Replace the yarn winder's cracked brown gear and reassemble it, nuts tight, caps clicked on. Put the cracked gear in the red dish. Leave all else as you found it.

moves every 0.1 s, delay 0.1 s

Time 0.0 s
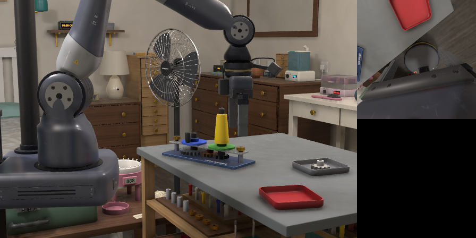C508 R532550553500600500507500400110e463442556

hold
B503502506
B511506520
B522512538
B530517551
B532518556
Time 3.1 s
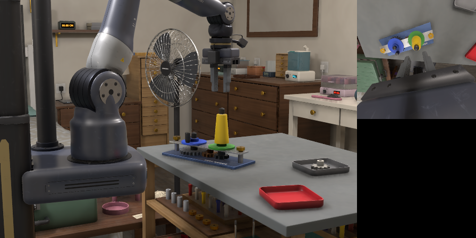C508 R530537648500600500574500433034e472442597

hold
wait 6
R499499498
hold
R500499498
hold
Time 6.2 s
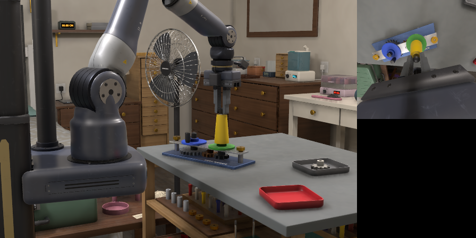C508 R531554648500600500574500432017e478446603

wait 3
R499497499
R499495499
R499492499
R499490499
R499493499
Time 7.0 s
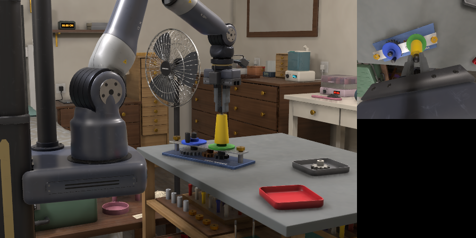C508 R531552648500600500574500432017e478446602

R500496499
hold
R500499499
hold
hold
R500495499
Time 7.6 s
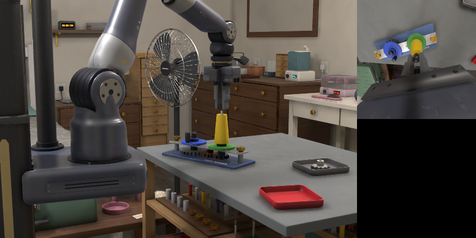C508 R531550648500600500574500432017e477445601

R498492499
R492494496
R484500492
R474514487
R465527483
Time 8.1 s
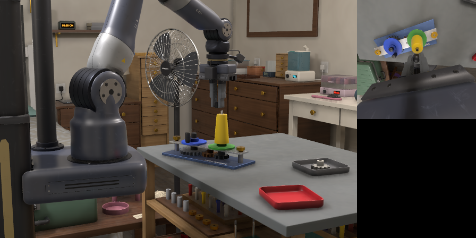C508 R526549646500600500574500432017e474444599

R462537482
R464541483
R473540487
R483537492
R492542496
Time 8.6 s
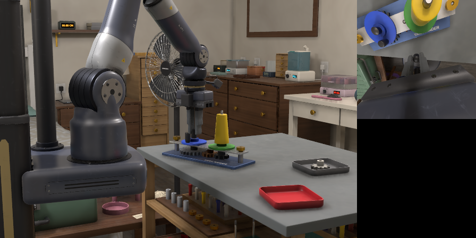C508 R508570638500600500574500432017e472443601

R498546498
R500541499
R500533499
R500521499
R500512500
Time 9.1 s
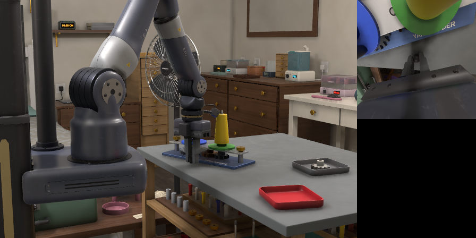C508 R507591638500600499574500432017e484453613

hold
hold
R500501499501499500517
R500500499
R500500499500500500500
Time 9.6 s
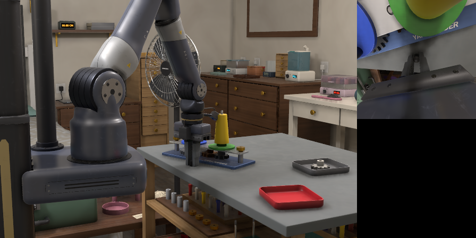C508 R507592638500600500574500433021e485455615

hold
R499498500
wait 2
R500500499
R500499499
R500493499
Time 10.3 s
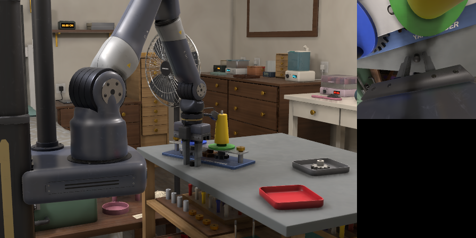C508 R507592638500600500574500433034e485455615

R500484499
R500471499
R500459499
R499453499
R500453499500500500524
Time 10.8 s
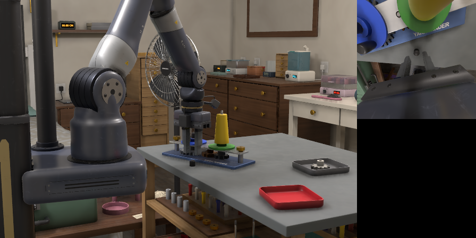C508 R507580638500600500574500433034e478448607

R507459502
R515465506
R527467512
R537467516
R540473517
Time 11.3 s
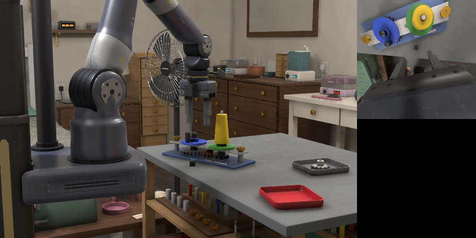C508 R514558641500600500574500433058e470442597

R536481516
R525493511
R514502505
R506503502
hold
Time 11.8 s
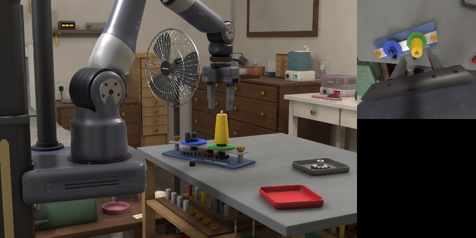C508 R530551648499600500574500433058e477445601

R500500499
hold
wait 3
R499506499
R499513499
R499522499
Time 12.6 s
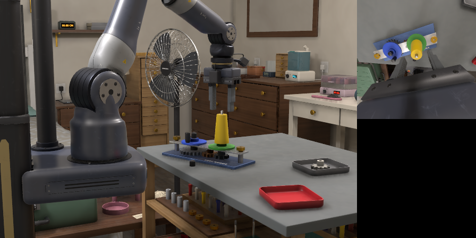C508 R531552648500600500574500433058e478446602

R500526499
R500524499
R500517499
R500509499
hold
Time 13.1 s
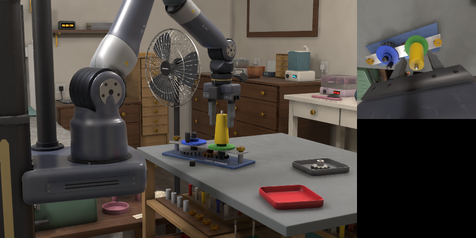C508 R530564648500600500574500433058e483450606

R499500499
R499500499500501499475
hold
R500499499500500500500
hold
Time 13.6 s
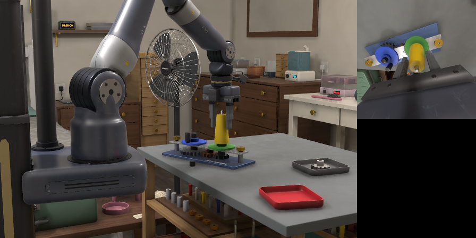C508 R530565648501600500573499432043e483450607

hold
hold
R500499499500500500494
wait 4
R499493500
R499486500
R499475499
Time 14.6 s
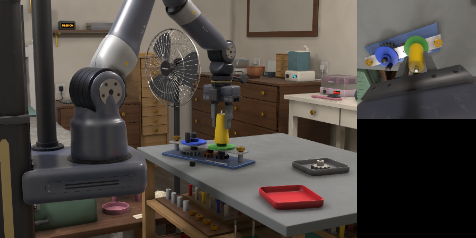C508 R531564648500600500574500432038e482450606

R500466499
R500459499
R499457499
R499458499
R499463497
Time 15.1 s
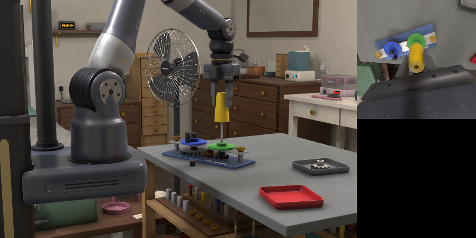C508 R530546648500600500574500432038e475444600

R497475488
R495491476
R493508462
R491522452
R490532449
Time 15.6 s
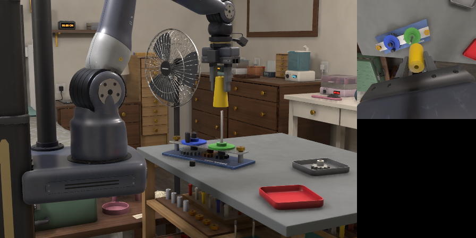C508 R529537639500600500574500432038e468440592

R490537454500500500500
R493539468
R497540485
R499548495
R500554498
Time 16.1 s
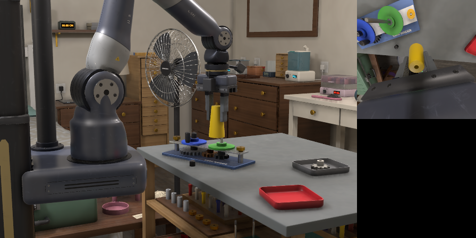C508 R524557619500600500574500432038e471440589

R500549499
R500538500
R499524500
R499513500
R500504499
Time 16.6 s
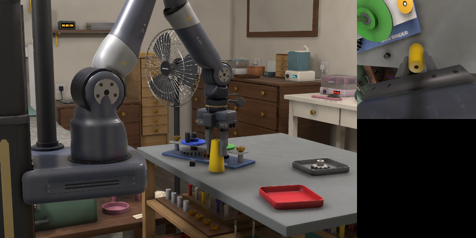C508 R524580619500600500574500432038e487449598

hold
hold
R500500499500500500520
R500499499
hold
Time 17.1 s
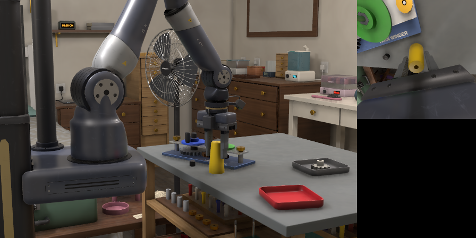C508 R524581619500600500574500432047e487449598

hold
hold
R500491500
R500481500
R499468499
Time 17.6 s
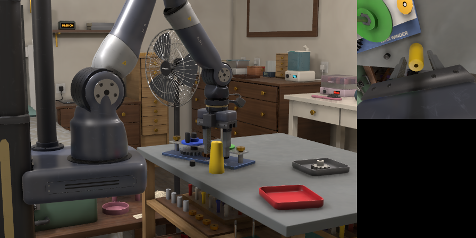C508 R525579619500600500574500432058e486448597

R499459499500500500490
R500456501500500501500
R501461507498500502500
R504471521493500506500
R507480536488500511500
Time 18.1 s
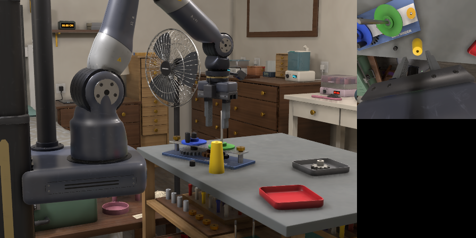C508 R525558622498600498574500432048e473441590

R509491544485500514500
R509498547485500514500
R509508543487500512500
R507517536489500510500
R504529520493500507500
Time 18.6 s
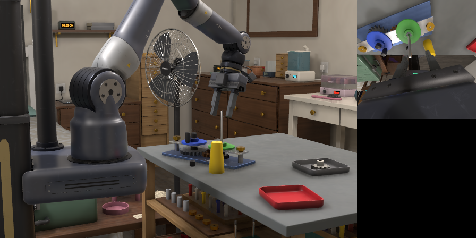C508 R530556645475593473574500433048e488455611

R501536507
R500532500
R499523499
R500511499
hold
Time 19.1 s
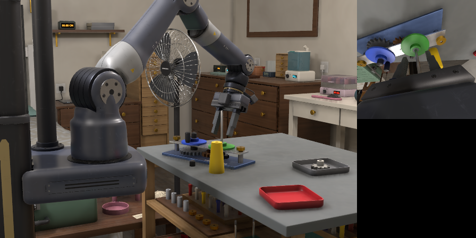C508 R530571649471590468574500433048e497467621

hold
hold
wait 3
R499507498
R499515498
R500515498
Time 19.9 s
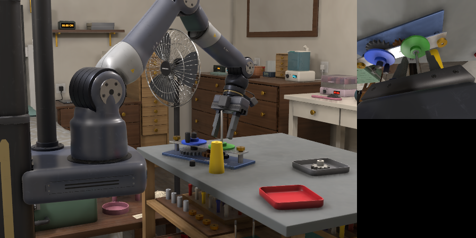C508 R530574648471591469574500433048e498468621

R500510499
R499505499
R499501499
hold
R500499499500500499460
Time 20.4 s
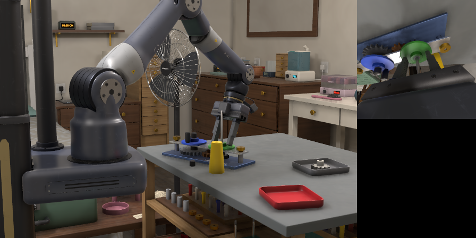C508 R530578648471591469574500433048e499470623

R500499499500500499460
R499499499500500500460
R499499499500500500466
hold
hold
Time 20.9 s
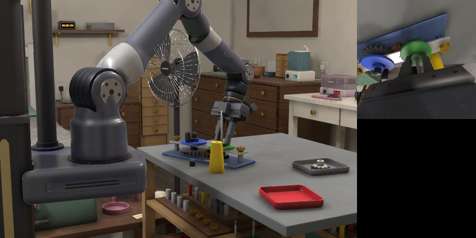C508 R530578648472591469574499433028e499470623

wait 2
R500493499
R500485499501500501500
R500473499
R499463498
R499456498
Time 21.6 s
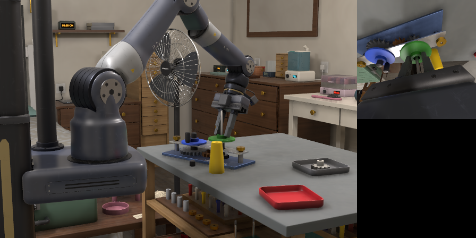C508 R531570648471591469574501433028e497467621

R499453499
R499455499
R501457497
R507469491
R515483483
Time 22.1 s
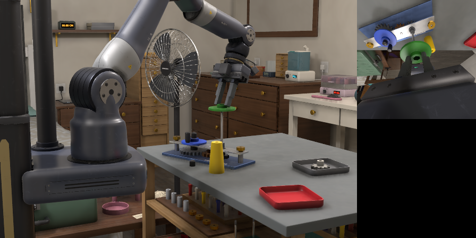C508 R531546648471591470574501433028e491458614

R526500473
R533513464
R537523461
R537528462
R535532464
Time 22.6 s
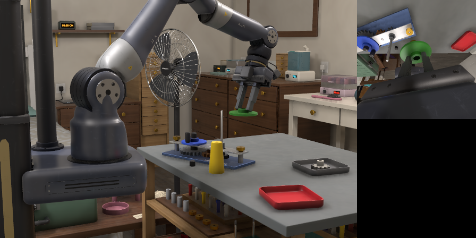C508 R547551631470591470574501432028e498460609

R531535466
R523537475500500499500
R515540484
R507545492
R502548497
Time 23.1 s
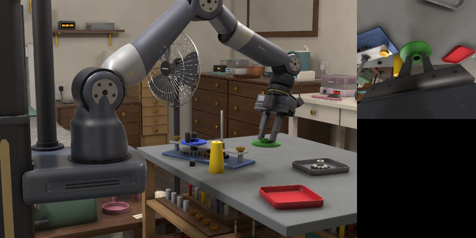C508 R561572618471591469574501432028e512471605

R499541500
R499531500
R499520500
R499511500
R500503500
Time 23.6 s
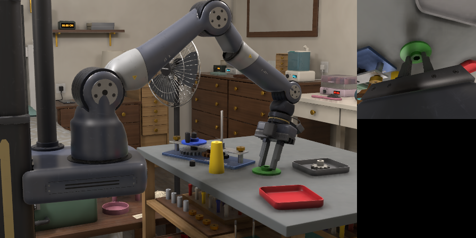C508 R561590617471591469574500432028e518482608

hold
R499502499
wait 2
R499501499
R499500499500500500519
R499499499
hold
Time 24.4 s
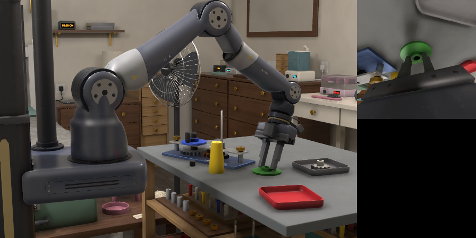C508 R561590617471591469574500432034e519482608

hold
hold
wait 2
R499493499
R500486501501500500486
R502482507
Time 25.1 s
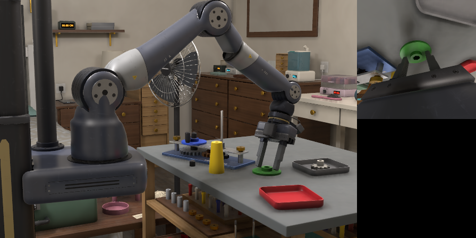C508 R561589617471591469574500432047e518482608

R504481515501500499500
R499477529503500497500
R490473541505500495500
R479474547506500494500
R471477547507501493500
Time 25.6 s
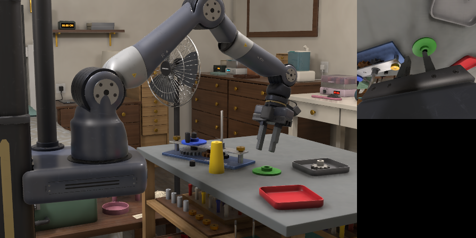C508 R560577630475593473574500433033e512476611

R465480545508501493500
R460481544508500493500
R457484542508500494500
R455487539508500494500
R451490535508500493500
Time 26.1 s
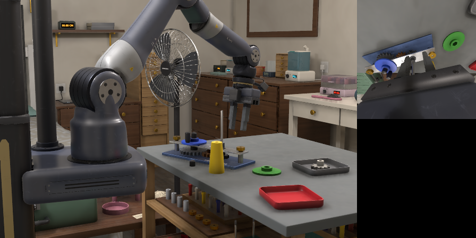C508 R541567655488598486573500432033e495462617

R448494530508500493500
R449501520507500495500
R455507509506500496500
R468509500
R482507494
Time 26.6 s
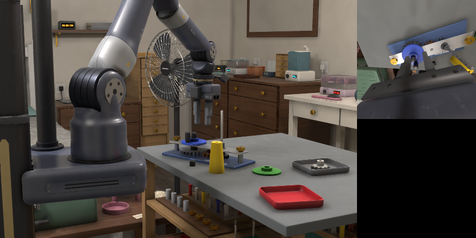C508 R514566669499600499573500432033e477452617

R493504495501500500500
hold
R500500499
hold
hold
hold
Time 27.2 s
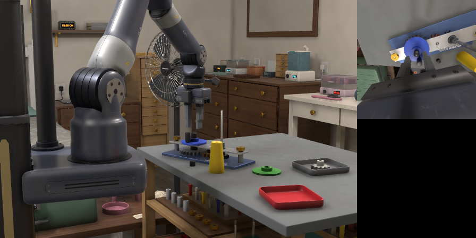C508 R510568668500600501573500432033e475451616

hold
R500508499500499500500
R500517499499498500500
R500518498
R500514499
R500508499
hold
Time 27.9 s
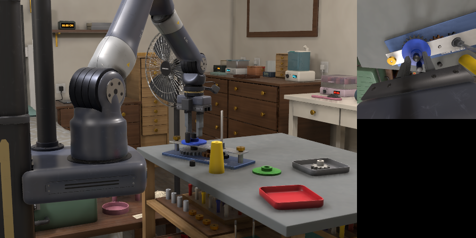C508 R510575668500600499574500433033e477454620

hold
R500499498501500500467
hold
R500499499500500500500
hold
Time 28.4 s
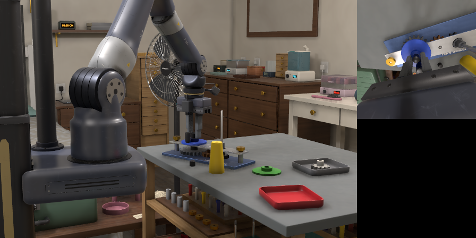C508 R510576667500600500574500433019e478454620

R500499499
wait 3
R500496499
R500494499
R500491499
R500491499
R500495499
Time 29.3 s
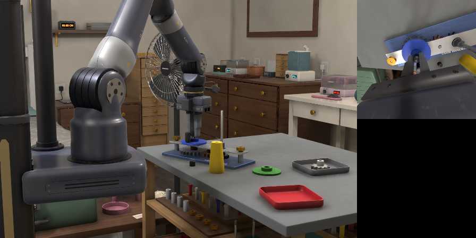C508 R510574668500600500575500433017e477454619

R500496499
hold
hold
hold
R500495499
R499491500
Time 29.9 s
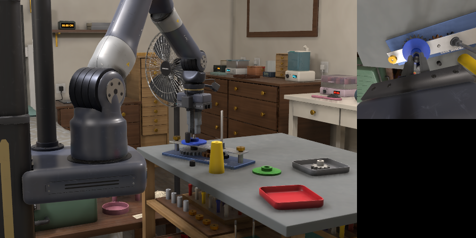C508 R510573668500600500575500433017e477453619

R498489508
R496491519
R494501533
R491512544
R490521548
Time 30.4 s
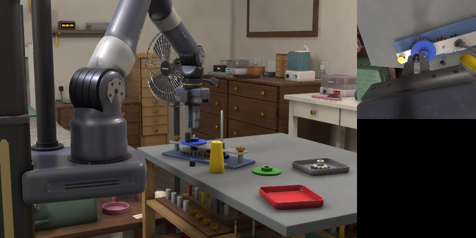C508 R508570676500600500575500433017e475455622

R491526548501501500500
R492531543
R493532536
R494530525
R497524512
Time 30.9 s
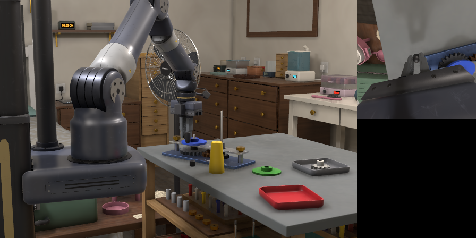C508 R504585701500600499574500433017e477472641

R499516504
R500509500
R500504499
hold
hold
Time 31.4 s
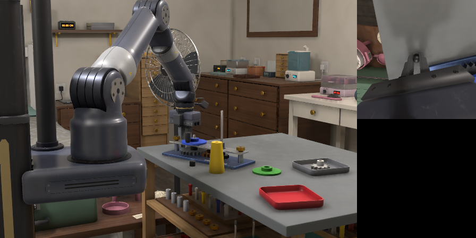C508 R503593704500600500574500433017e477478645

R500500498500500500517
R500499498
hold
R500498499
hold
hold
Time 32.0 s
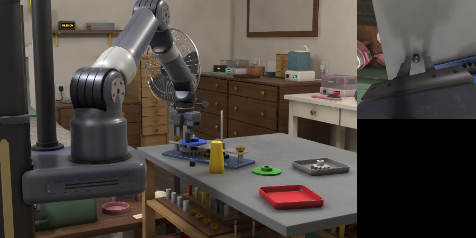C508 R503593704500600500574500433034e477478645

hold
R500492499
R500484498500500500514
R500474494
R502467487
R505463472
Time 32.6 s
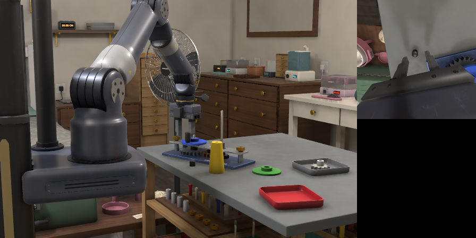C508 R503584703500600500574500433048e476474643

R507463458
R509467451
R510472448500499500500
R509481450
R508489454
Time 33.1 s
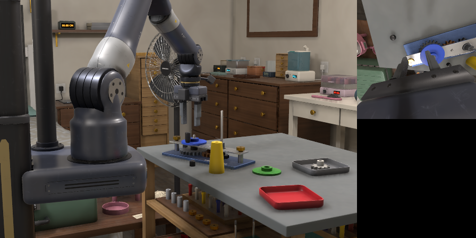C508 R508567679500600501575500433048e475456624

R506499468
R503505483
R501505493
hold
R500500499
